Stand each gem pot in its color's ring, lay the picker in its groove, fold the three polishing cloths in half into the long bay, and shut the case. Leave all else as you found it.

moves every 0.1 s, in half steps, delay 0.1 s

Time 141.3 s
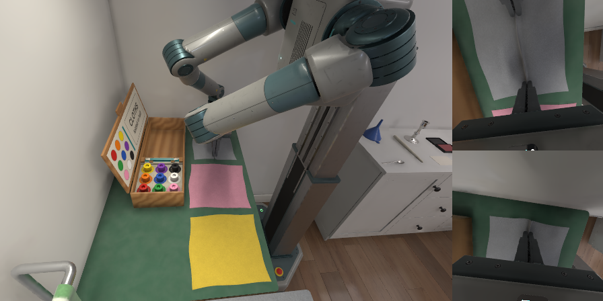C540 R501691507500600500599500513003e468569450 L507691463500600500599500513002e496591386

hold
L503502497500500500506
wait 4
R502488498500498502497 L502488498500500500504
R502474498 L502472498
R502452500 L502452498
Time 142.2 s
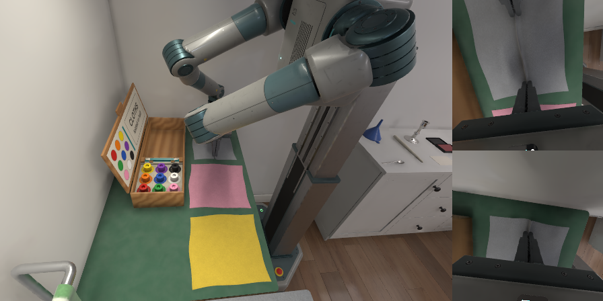C540 R501690507500600500599500513002e468569450 L508690463500600500599500513002e496591385

R502434500500500500504 L501434496
R504424499 L503426497e470462492
R503420497 L502422498
R504420499e477440499 L502420498
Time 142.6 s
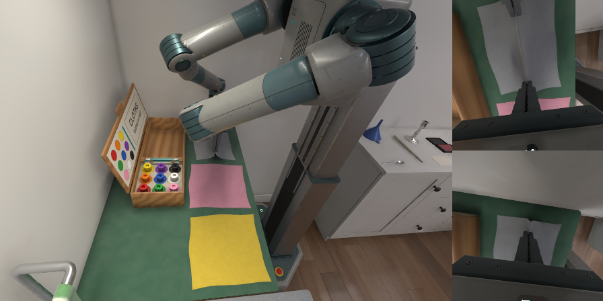C540 R501681507500600500599500513002e467564448 L507681463500600501599500513002e493587384

R502422498 L502420498
R497422497 L497420495
R492422493 L490422492
R483424489498500502500 L483424487498500502500
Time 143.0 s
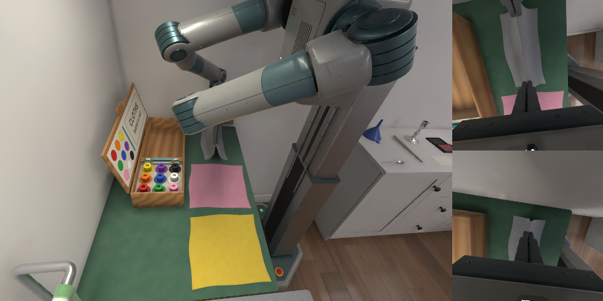C540 R501669507500600500599500513002e464556447 L507669463500600501599500513002e489581383

R475426487499500504500 L474428485499500504500
R466432483500500508500 L465434481497500507500
R457436479498500511500 L457438479498500509500
R452442476498500511500 L450442476498500511500
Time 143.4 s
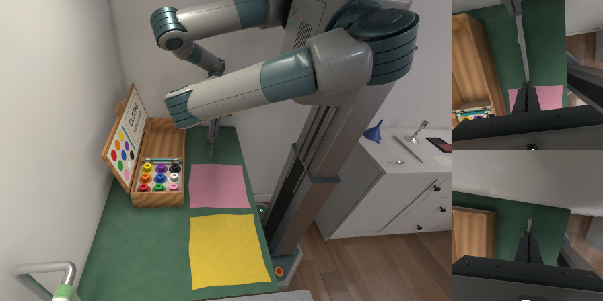C540 R497658505498600500599502513002e462546445 L503658461498600500599502513002e484575381

R449444474498500511500 L449444474498500511500
R448446474498500511500e499424476 L447444472498500511500e470450476
R447446472500500510500e501422475 L447446472498500511500
R445446473500500510500e503420475 L447446472498500511500
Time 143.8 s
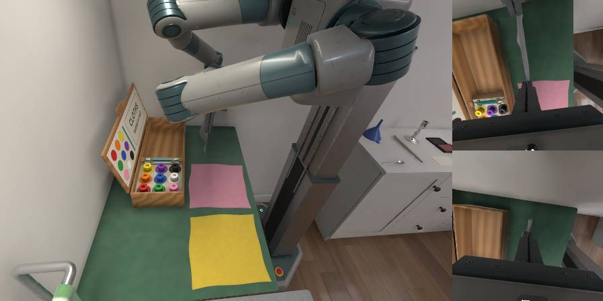C540 R489650501492600499599508513002e461536441 L495650457492600499599508513002e480569377

R448446474500500508500e507426474 L449448474498500511500
R457454479498500509500 L456454477
R468464482 L465464481499498506500
R481478488
